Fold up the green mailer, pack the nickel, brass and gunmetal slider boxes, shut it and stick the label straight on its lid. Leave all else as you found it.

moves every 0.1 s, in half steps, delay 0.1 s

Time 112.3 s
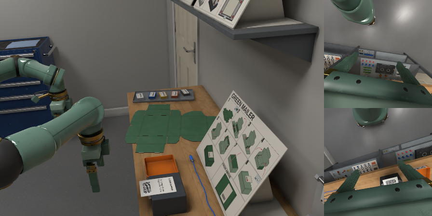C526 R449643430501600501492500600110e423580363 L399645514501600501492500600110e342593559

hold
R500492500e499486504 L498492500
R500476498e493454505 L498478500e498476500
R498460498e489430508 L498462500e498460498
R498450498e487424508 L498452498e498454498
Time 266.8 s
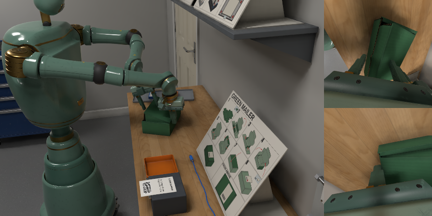C526 R510672562512599511404509526000e433601548 L482662587528596493593471475067e460592660

L488526502503500516500
L492526501502500512500
L496524501
L498520500502500502500
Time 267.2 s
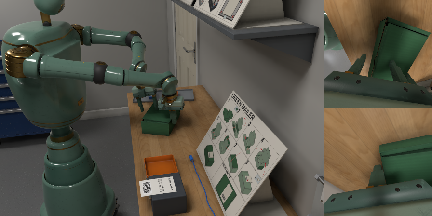C526 R510672562512599511404509526000e433601548 L480667587517598495595482475067e459595658

L498512500
hold
hold
R501484492e508490450 L498490500
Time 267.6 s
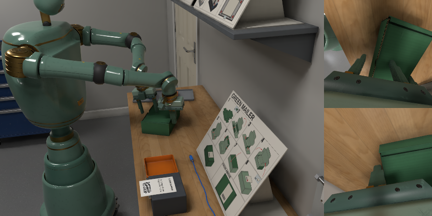C526 R510671562512599511404509526000e433601548 L480669587518598495595482475067e459595658

R499466484500500500510e509476411 L500474502500500502491
R489452470500500498507e504464384 L509458503500500502500
R477446463497500494500e495458379 L513452506501500504500e503464504
R470440455497500492508e486452385 L524446508501500504476
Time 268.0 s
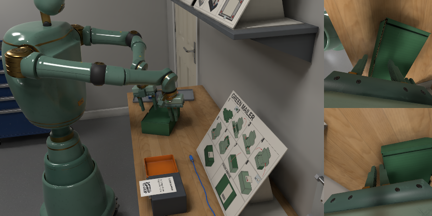C526 R510665559513599510404510526005e435597532 L481664587517598496595483475058e460593659

R460438444496500487500 L541446511501500504500
R450436434493500483515 L554448517503500506476
R442438423493500481500 L562446518503500508500
R442444415490500479503 L560450518501500508491
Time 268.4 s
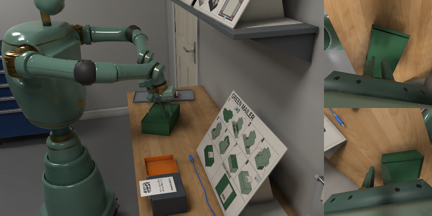C526 R501650545526596505406524525021e426583499 L491652590512599497596487474009e460584659

R451460403490500479500 L547460514501500506500
R459476393493500481503 L532476511
R466488386493500483500e422494422 L515488505
R469494382493500483500 L504496501
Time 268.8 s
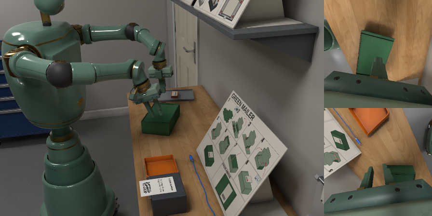C526 R491643524541591500411540523027e409579479 L500645593508600497596491474000e460582658

R469496382493500483500
R469498382493500483504
R471498381491500481500
R472498383493502481500
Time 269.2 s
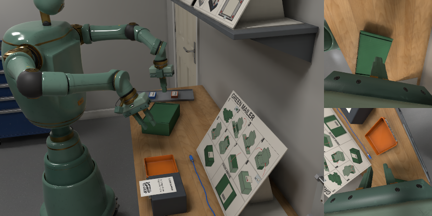C526 R485642501551586495417551521031e395581469 L500644593509600497596491474000e460582658

R472496383493502481500
R472496383493500481504
R472496383493500481500
R471496381493500481500
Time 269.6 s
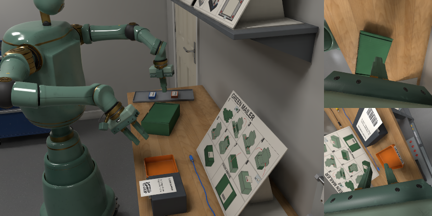C526 R479641475563577490425563518035e377585462 L500644593509600497596491474000e460582658

R472496387493500481500
R474496397493502483503
R480498420494502487500
R489498447496500490500
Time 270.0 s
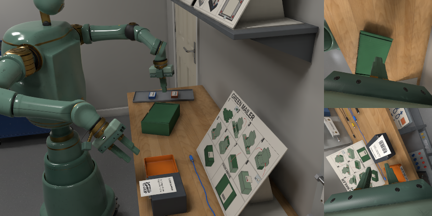C526 R473640448573567485435575514038e363586460 L500644593509600497596491474000e460582658

R494498475
hold
hold
hold
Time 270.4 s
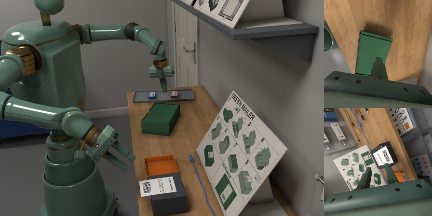C526 R472640443575564485437577513038e361586460 L500644593509600497596491474000e460582658

hold
hold
R501498504
hold
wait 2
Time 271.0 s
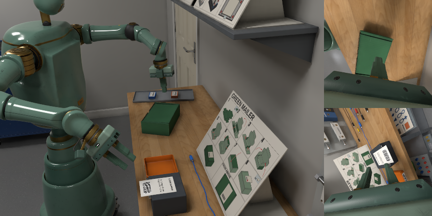C526 R472640444575564485437577513038e362586460 L500644593509600497596491474000e460582657

R498518498496500490500
R497534496495500483500
R497538496497500480500
R498534498497500480500
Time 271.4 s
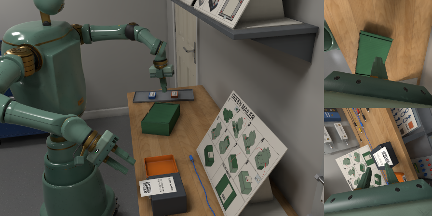C526 R472645443580558484443582511038e361587460 L500644593509600497596491474000e460582657

R498532500497500480500
R500532500495500483500
R502534500495498483500
R514538498497498480500
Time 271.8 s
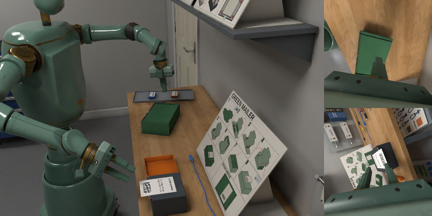C526 R473653443588545483456590508038e360597461 L500644593509600497596491474000e460582658

R521542494497500482500
R529532491
R535516490
R532504495
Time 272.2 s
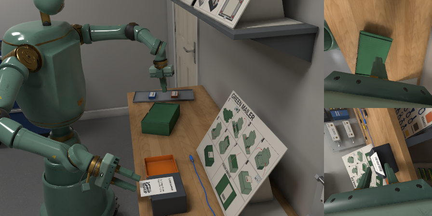C526 R479660442591538483463593507038e364610465 L500644593509600497596491474000e460582658

R520500497500500500462
R510498498
hold
hold
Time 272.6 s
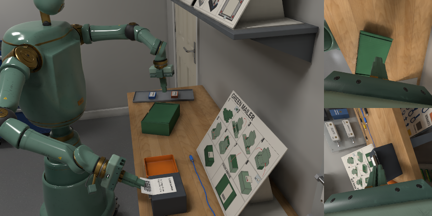C526 R482660441591538483463593507002e367611466 L500644593509600497596491474000e460582657

hold
hold
R498498500
R498492500502502500500
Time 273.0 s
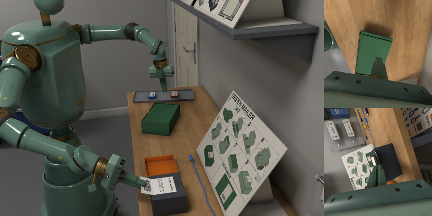C526 R482660441591537483463593506002e367611466 L500644593509600497596491474000e460582657

R496480501
R491456506
R488438512
R490436536500504500500
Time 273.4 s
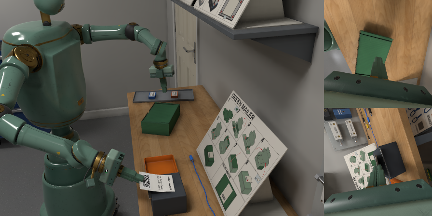C526 R481654442591537482463593507000e366606464 L500645593509600498596491474000e460582658

R497448563500506500500e494456489
R506470592500508502500e505478495
R512486616500510502500e521506502
R516494627500510500500e538524510
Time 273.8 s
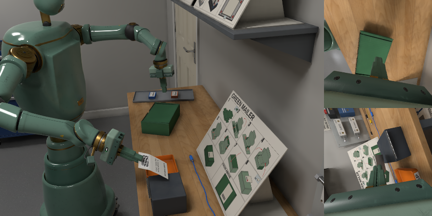C526 R480644458590538478463593509000e364597461 L500645593509600498596491474000e460583658

R516496629500510500500
R516496629500510500500
R516496627498512500500
R516496627498512500500
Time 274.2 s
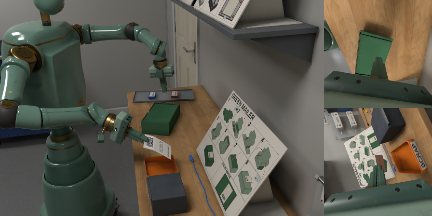C526 R484644489587538469464593513000e378607466 L500644593509600498596491474000e460582657

R514496627498512500500e584558552
R510500626498512498500e585562566
R506502627498510498500e579568582
R502508628498510500500e569574596
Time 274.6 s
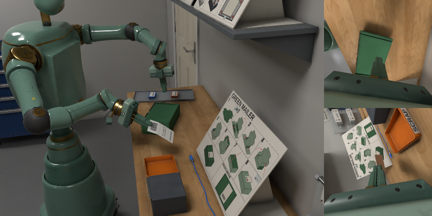C526 R486644513585537463466593515000e391617476 L500645593509600498596491474000e460583658

R498508628500512500500e562574609
R496510629500512498500e552568621
R498510628498512498500e541560629
R498510628498510498500e532550637
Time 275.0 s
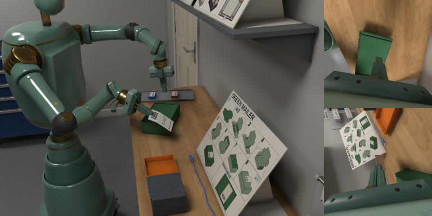C526 R486646540581538456467593518000e405632499 L500644593509600498596491474000e460582658

R496510627500510500500e524538636
R495508623500510500500e517524633
R495508612500510498500e511510624
R497506586500506498500e506500592
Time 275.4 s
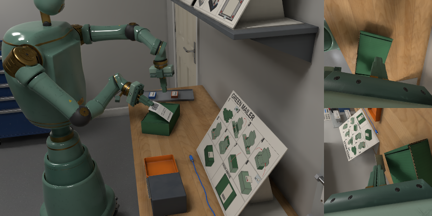C526 R486649567577538449468593521000e410641528 L500644593509600498596491474000e460583658

R497502555500504498500e504496558
R499502527
hold
hold
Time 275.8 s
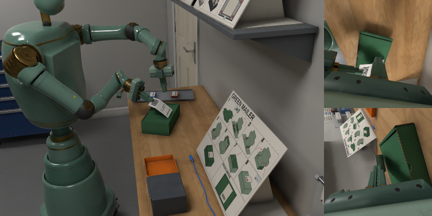C526 R485650577576537446470593521000e411640543 L500645593509600497596491474000e460583658

hold
hold
hold
R497498496
hold
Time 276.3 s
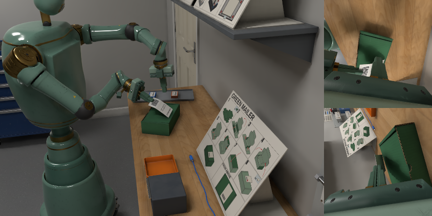C526 R485650577576537447470593521000e411640543 L500644593509600497596491474000e460582658

hold
R500500500
hold
R498502500
R492516503 L500504490
R489534506500498500500 L502514475
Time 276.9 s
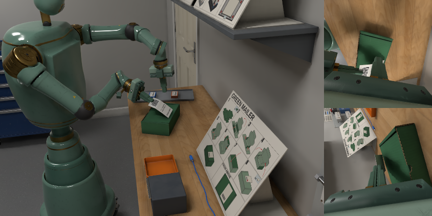C526 R485651577576537447470593521000e411641543 L500645593509600497596491474000e460583657

R487546508 L504526455
R487548506 L507536438500502500500
R489536506 L509542434
R492524503 L508546440500502500500
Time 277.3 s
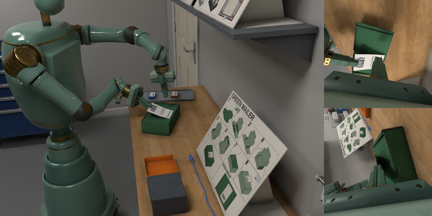C526 R483660578576537447470593521000e408643543 L502651583508600498596492474000e459588643

R496512503 L505546457500502498500
L501544473
L500534488
L499526496
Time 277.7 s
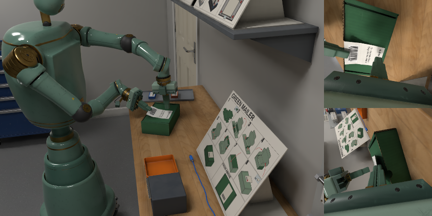C526 R482663579576537447470593521000e408643543 L503661575508600498596492473000e456595633

L500528500
L500534500
L500524500
hold
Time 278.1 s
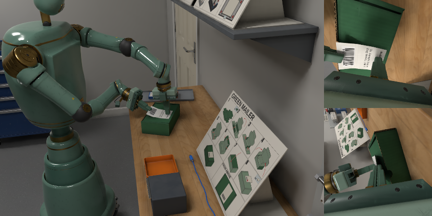C526 R482663579576537447469593521000e408643543 L503666575508600498596491473000e455597632

hold
R498496500502500502510
R498492500
R490492504502500500500
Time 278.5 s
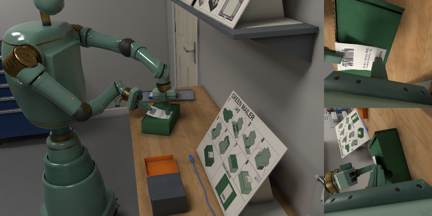C526 R482662579576537447469593520008e408643543 L503667575509600498596491473000e455598632

R483494505
R472492505502498502500
R467490500503496504504 L500504500
R469486487504490510500e488510466 L500490500
